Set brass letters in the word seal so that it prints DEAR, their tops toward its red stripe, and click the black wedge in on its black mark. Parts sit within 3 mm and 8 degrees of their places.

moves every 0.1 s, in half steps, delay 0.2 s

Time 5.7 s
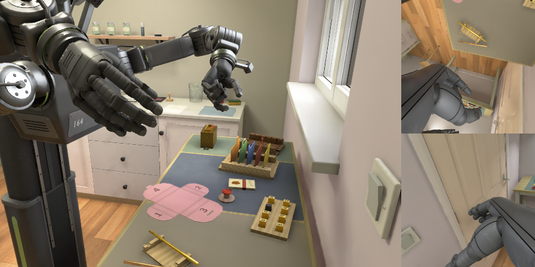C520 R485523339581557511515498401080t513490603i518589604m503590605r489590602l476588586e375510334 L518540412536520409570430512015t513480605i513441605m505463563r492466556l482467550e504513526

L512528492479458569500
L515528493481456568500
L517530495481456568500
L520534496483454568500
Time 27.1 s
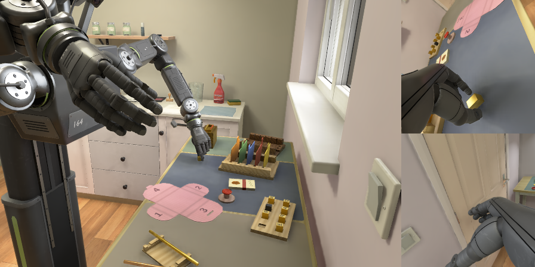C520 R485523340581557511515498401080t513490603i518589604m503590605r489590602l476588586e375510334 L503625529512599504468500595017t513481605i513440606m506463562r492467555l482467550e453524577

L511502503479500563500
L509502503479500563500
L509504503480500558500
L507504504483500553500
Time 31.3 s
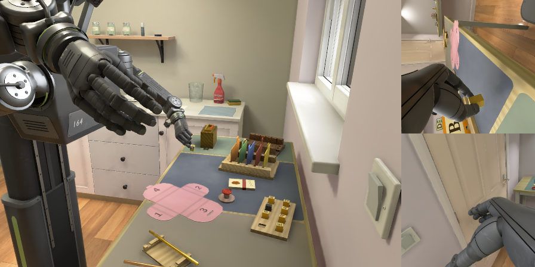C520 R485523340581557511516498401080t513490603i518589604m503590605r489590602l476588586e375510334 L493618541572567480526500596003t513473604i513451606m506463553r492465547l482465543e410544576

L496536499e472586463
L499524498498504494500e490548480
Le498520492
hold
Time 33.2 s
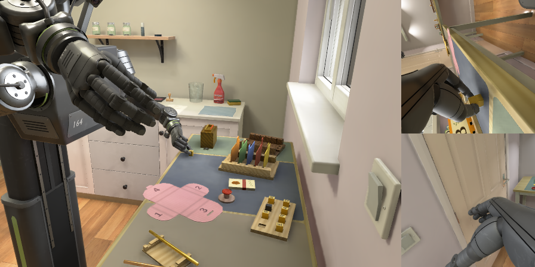C520 R485523340581557511515498401080t513490603i518589604m503590605r489590602l476588586e375510335 L491624541578556473532500595003t513473604i513451605m506463553r492465547l482465543e403561569

Lt501496499i501504499
Lt499500500i500499500r500501500
Lt500501500r500501500
Lt500502500i500499500
Lt500502500i499498500
Lt500503500i499497500
Lt500507500i499491500m500501504r500500503l500502502
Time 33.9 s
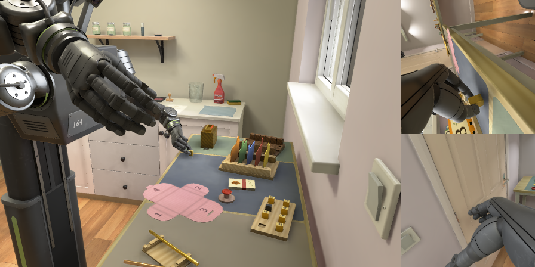C520 R485523340581557511515498401080t513490603i518589604m503590605r489590602l476588586e375510335 L492624541578556473532500595006t512475605i513450606m506463553r492466547l482465543e403561569

Lt501505500l500502505
Lm500502504r500500506
Lm499500505l501500502
Lr500500504l501500501
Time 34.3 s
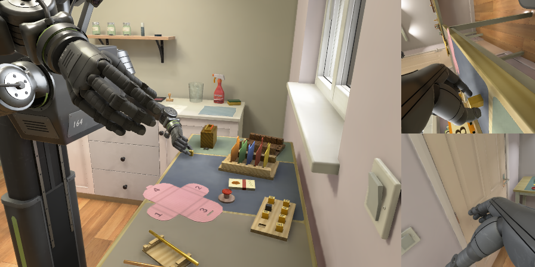C520 R485523340581557511515498401080t513490603i518589604m503590605r489590602l476588586e375510335 L492624541578556473532500595014t512480605i512442606m506464556r492466550l482467545e403561569

Lm500499503l500500501
L498490501
L498474501499498502500m500499502l500500501
L500468500496490514500l501500501
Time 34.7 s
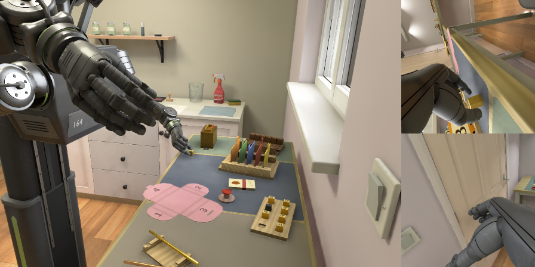C520 R485523340581557511515498401080t513490603i518589604m503590605r489590602l476588586e375510335 L492624541578556473532500595016t513481605i512440606m505464561r492466555l482467548e403561569

L502472499490480528500m500500501l501500501
L503480497483468541500l500500501
L503484497476458545500l500500501
L503488497474450546500
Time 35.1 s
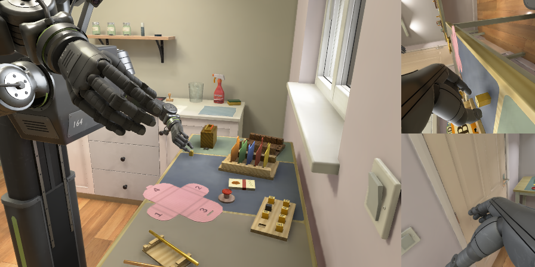C520 R485523340581557511515498401080t513490603i518589604m503590605r489590602l476588586e375510335 L491621541575561476528504596017t513481605i512440606m505463562r492466555l482467549e403557570

L503488497471444542500
L503490497470440540500
L503490497471438536500e490468503
L503492497473436535500
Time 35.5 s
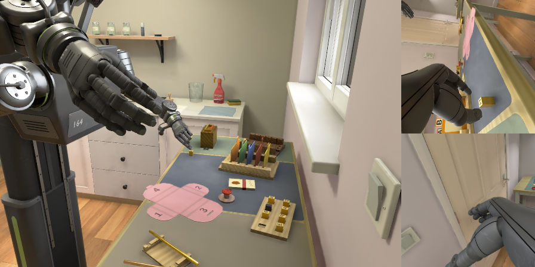C520 R485523340581557511515498401080t513490603i518589604m503590605r489590602l476588586e375510335 L492619540562577485495523597016t513481605i512440606m505464562r492466555l482467550e403550572

L503492497476436532500
L503494497478434532500e492468502
L503494497480432531500
L503494497484430530500
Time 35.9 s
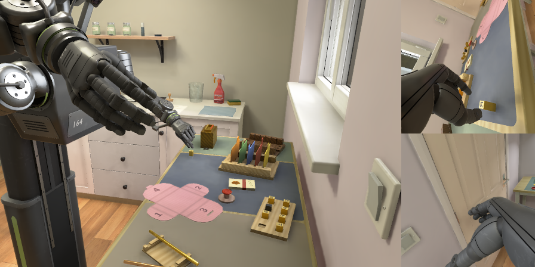C520 R485523340581557511515498401080t513490603i518589604m503590605r489590602l476588586e375510334 L492618540551586492461532586016t513481605i512440606m505464562r492466555l482467550e402546573

L503492497488430529500e551432524
L503494497494432527500e584414529
L505494496497438524500e618406529
L505498494500450521500
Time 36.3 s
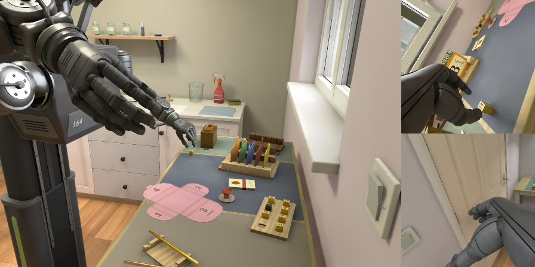C520 R485523340581557511515498401080t513490603i518589604m503590605r489590602l476588586e375510334 L492617540537593500426529561016t513481605i512440606m505464562r492466555l482467550e405538575

L505500494503462518500e607438514
L501502496504476513500
hold
hold
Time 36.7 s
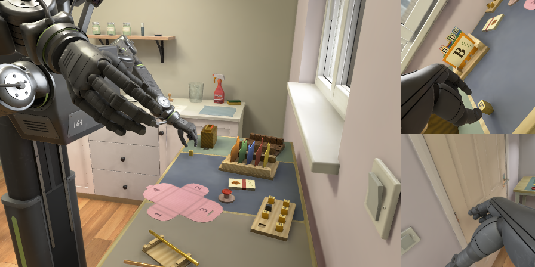C520 R485523340581557511515498401080t513490603i518589604m503590605r489590602l476588586e375510334 L493617540522597509408517534016t513481605i512440606m505464562r492466555l482467550e425523579

hold
hold
hold
hold
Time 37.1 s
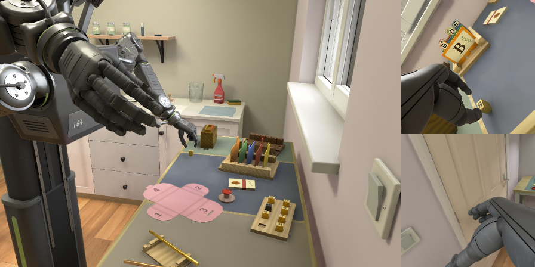C520 R485523340581557511515498401080t513490603i518589604m503590605r489590602l476588586e375510334 L492617540519598511406515531016t513481605i512440606m505464562r492466555l482467550e427522579

hold
L500500500
L502500499
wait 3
L499500502499500502500
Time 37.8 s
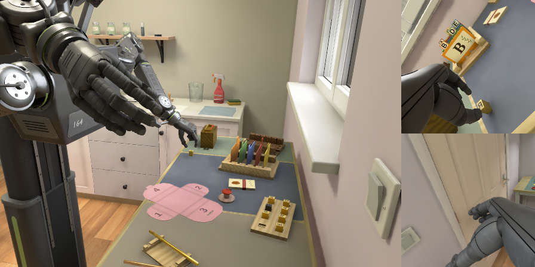C520 R485523340581557511515498401080t513490603i518589604m503590605r489590602l476588586e375510335 L493617540519598511406515531016t513481605i512440606m505464562r492466555l482467550e428522579

L501510504493502512500e527488498
L506520506488502522500e549480497
L508528506484502530500e563480495
L508530506484502530500e563482495
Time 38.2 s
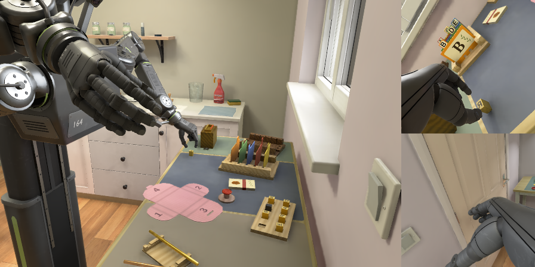C520 R485523340581557511515498401080t513490603i518589604m503590605r489590602l476588586e375510334 L493618540514599508406511531016t513481605i512440606m505464562r492466555l482467550e431521579

L505524503487502521500e549490496
L502516499
L498508501497500505500
L498504501
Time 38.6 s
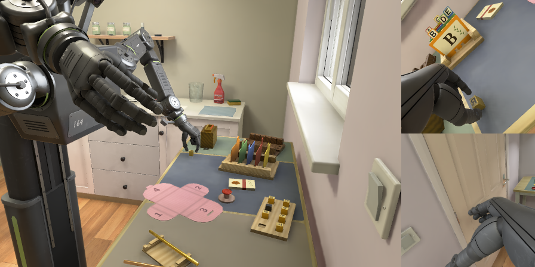C520 R486523340581557511515498401080t513490603i518589604m503590605r489590602l476588586e375510334 L494622541501600501405501532016t513481605i512440606m505464562r492466555l482467550e438519579

hold
hold
hold
Lt500495500i501507500
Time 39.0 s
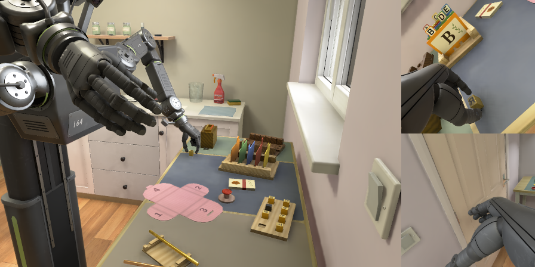C520 R485523340581557511515498401080t513490603i518589604m503590605r489590602l476588586e375510334 L494623541500600500405500532016t513481605i512440606m505464562r492466555l482467550e441519579

hold
Lt500495500i501507500
Lt499496500i500507500
Lt499496500i500507500
Lt500499500i500503499
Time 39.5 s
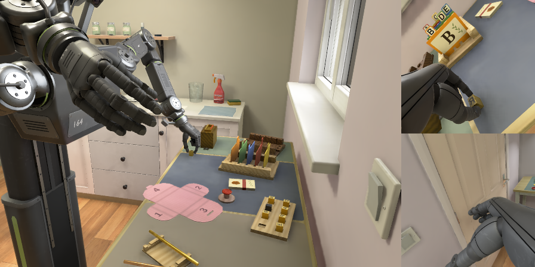C520 R485523340581557511515498401080t513490603i518589604m503590605r489590602l476588586e375510334 L494623541500600500405500532008t513476605i513447606m505464562r492466555l482467550e441519579

Lt501494498i501507497m500500499l500500499
Lt501491497i501508496m500500497r500500497l500500498
L498488499i501508497l501500498
L498466499t501491498i501508498m500500497l501500498
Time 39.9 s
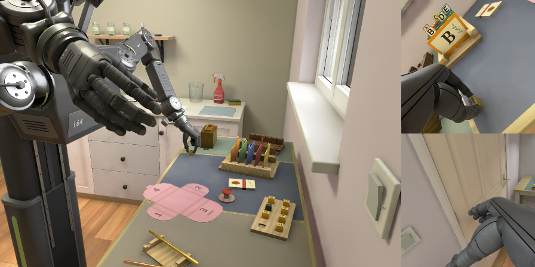C520 R485523340581557511515498401080t513490603i518589604m503590605r489590602l476588586e375510334 L494623541500600500405500532006t513476605i513450606m505464562r492466555l482467549e441519579

L498452501502500493500m500500497r500500498l501500498e485454492
L499448504509500481500r500500498l500500498e471460494
L504442520515498468500e462462493
L517430541518494463500m500500497r500500498l500499498e449458490
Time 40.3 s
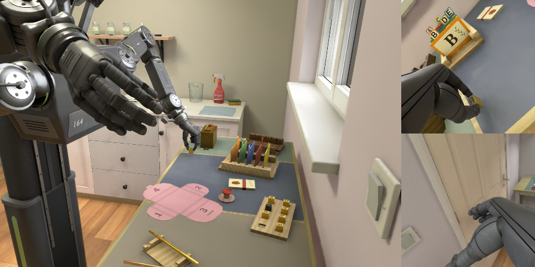C520 R485523340581557511515498401080t513490603i518589604m503590605r489590602l476588586e375510334 L494618541502600501405501532006t513475604i513450606m506463558r492466552l483467547e438514578

L529422567519494467500e442454486
L541420588517492474500e449452482
L549426604514492483500e459458481
L555434613509490489500m500499499r500499499l500499499e464474486
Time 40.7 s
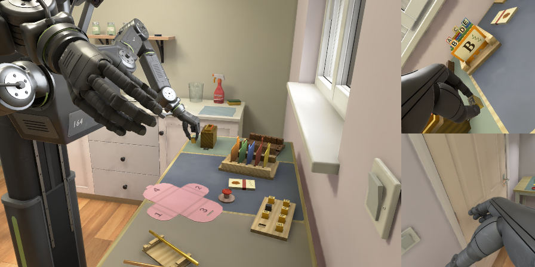C520 R485523340581557511515498401080t513490603i518589604m503590605r489590602l476588586e375510334 L497607548519598511406515530006t513475605i513450606m506463555r492466550l482466545e430507575

L557448619500492494500
L558460622488492495500
L548478611475494495500
L534498584469496493500
